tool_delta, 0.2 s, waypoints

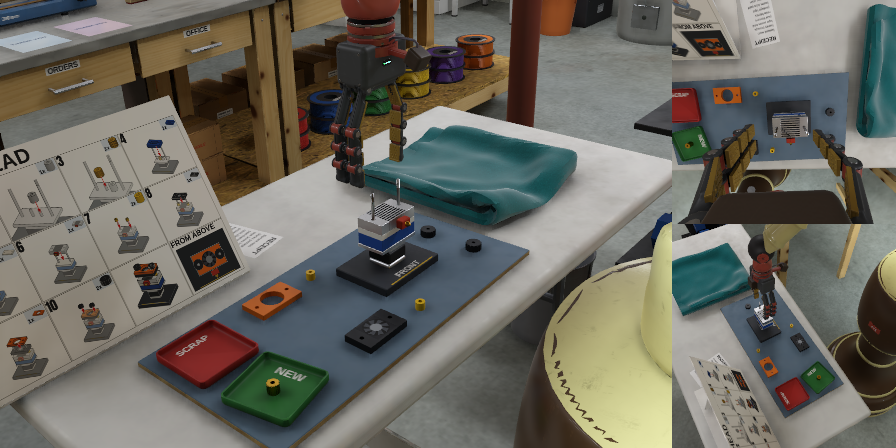R 30 440 1006, -1 100 0, 67 1 74, 91. Camera 631, -3 47 88, 100 6 0

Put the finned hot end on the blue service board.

R490512509499499500500
